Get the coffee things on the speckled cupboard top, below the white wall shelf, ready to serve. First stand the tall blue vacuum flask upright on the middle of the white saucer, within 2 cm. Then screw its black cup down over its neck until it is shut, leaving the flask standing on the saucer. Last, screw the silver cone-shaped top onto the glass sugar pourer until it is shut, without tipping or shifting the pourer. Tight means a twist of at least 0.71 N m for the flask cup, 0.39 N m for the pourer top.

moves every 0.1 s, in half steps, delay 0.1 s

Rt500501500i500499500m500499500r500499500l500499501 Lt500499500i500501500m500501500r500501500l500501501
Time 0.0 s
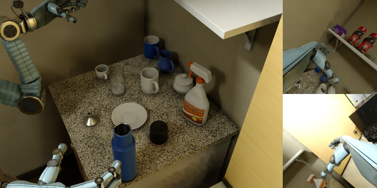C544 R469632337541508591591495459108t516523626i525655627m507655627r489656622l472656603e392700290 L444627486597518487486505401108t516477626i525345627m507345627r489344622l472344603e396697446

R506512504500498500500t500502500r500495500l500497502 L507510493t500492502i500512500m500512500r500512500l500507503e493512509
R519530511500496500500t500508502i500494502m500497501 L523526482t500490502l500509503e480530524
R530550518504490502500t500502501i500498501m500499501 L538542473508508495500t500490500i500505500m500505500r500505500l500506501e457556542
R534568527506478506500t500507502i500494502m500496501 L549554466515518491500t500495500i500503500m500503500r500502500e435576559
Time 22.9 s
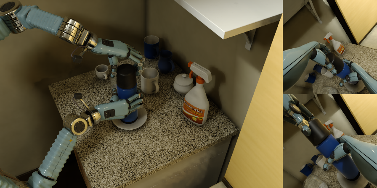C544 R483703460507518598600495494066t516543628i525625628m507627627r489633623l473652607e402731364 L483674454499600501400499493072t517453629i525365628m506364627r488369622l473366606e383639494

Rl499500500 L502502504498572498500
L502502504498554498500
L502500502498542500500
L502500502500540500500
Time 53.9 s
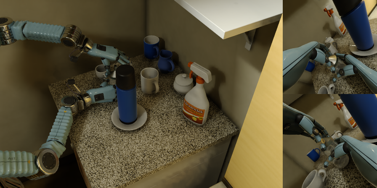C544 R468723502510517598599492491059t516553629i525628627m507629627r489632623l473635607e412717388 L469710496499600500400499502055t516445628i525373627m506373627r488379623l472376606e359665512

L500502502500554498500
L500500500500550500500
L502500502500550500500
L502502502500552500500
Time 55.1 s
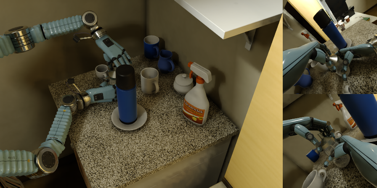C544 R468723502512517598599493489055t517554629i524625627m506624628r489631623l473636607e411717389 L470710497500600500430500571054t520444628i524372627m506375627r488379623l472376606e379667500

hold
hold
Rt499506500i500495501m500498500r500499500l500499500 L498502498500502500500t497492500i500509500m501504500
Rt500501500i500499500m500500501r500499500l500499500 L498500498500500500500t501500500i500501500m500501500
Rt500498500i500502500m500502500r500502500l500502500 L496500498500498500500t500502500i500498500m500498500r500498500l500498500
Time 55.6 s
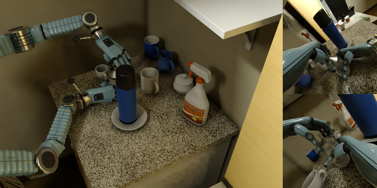C544 R468723502512517598599493489055t517554629i525626627m506625627r489631623l473636607e411717389 L470710497500600500429500571054t519444628i524372627m506375627r488379623l472376606e378667500

Rt500496500i500504500m500504500r500504500l500500501 L498500498500498500500t500504500i500496500m500496500r500495500l500495500
Rt500489499i500510500m500512499r500509499l500511500 L498498500498498500500t499513500i500490500m500490500r500485500l500486500
Rt500479499i500519500m500523499r500522499l499521494 L500494498t498517499i501487500m501487500r500485500l501490500
Rt500480499i500518500m500518500r500515499l500513497 L500478498500496498500t498511499i501494500m501492500
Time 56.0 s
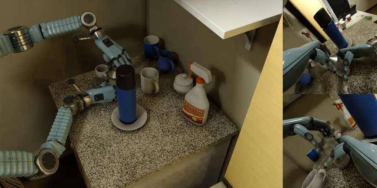C544 R468723501510517598599493491067t517548628i525632627m506631628r489636623l473641607e412717388 L470710497500600500427500569066t519450628i524366627m506369628r488372623l472369607e376668501

R502498500t500491498i500510500r499505499l501501501 L498458498500490498500t498503500i501502500m501498500l500495500
Rt500496498i500502500m501501500l501496504 L498436498498484496500t499499500
L500420496496480494500t499499500m500501500e468470527
R502500498 L505412490496478494500e470460522
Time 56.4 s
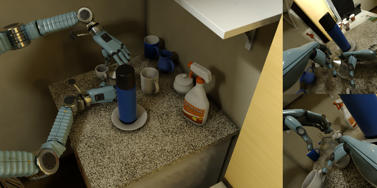C544 R468723502510517598599493491102t517531628i525649627m506648628r489649622l473653605e412717388 L470701497501600499422502563082t517460628i525362627m507362628r488362623l472360607e372666505

R502496498l499501499 L509412481496476494500
R502476498 L512416477496476494500
R500452498 L514422475495478492500
R500436496l499503497 L512438477495484492500
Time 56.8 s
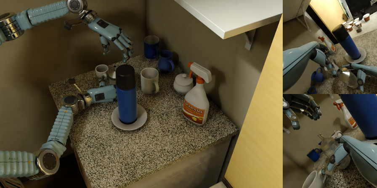C544 R469721501510517598599493491102t517529626i525649627m507648628r488649622l473651607e412717388 L472682493506600497412506548081t516459627i525362627m507362628r488362623l472359607e367657509

R500428494l499503498e524484494 L509456485498488496500
R493424483498502500500l499504497e525486488 L505478492
R483424467496504500500e518494480
R468436446496504500500l500501499e510508469 L500500498500500498500
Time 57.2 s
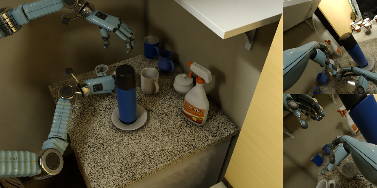C544 R468706499511518598599493491102t517529626i525649627m507648628r488649622l472652606e417714386 L475672490509600496408510539081t516459627i525362627m507362628r488362623l472359607e366652509

R452452432494506500500l500499501e501518460
R442472426494506500500l500498501e493524458
R436488431494504500500e485526459
R445496442494502500500e485524465
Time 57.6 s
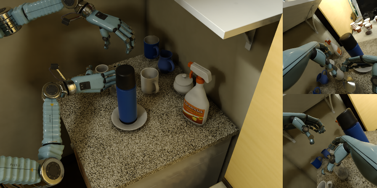C544 R459695485514523596599494487102t517529626i525649627m507648628r488649622l472653606e417717378 L475672490510599496408511539081t516459627i525362627m507362628r488362623l472359607e366653509

R461500459e488518475
R480502480498500500500
hold
hold
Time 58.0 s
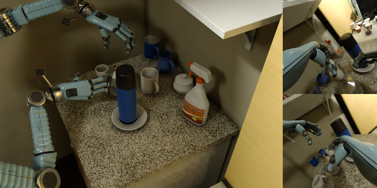C544 R450695476515526595599494486102t517529626i525649627m507648628r488649622l472652606e415721373 L475672490510599496408511539081t516459627i525362627m507362628r488362623l472359607e366653509

hold
hold
hold
hold
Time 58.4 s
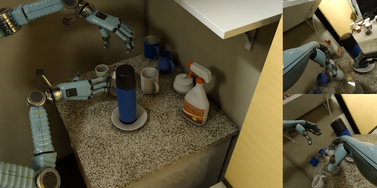C544 R450695476515526595599493486102t517529626i525649627m507648628r488649622l472652606e415721373 L475672490510599496408511539081t516459627i525362627m507362628r488362623l472359607e366653509

hold
hold
hold
hold
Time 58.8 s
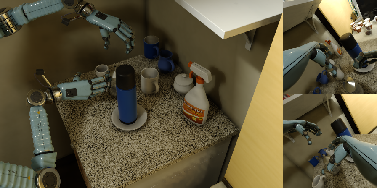C544 R450695476515526595599493486102t517529626i525649627m507648628r488649622l472652606e415721373 L475672490510599496408511539081t516459627i525362627m507362628r488362623l472359607e366653509

done
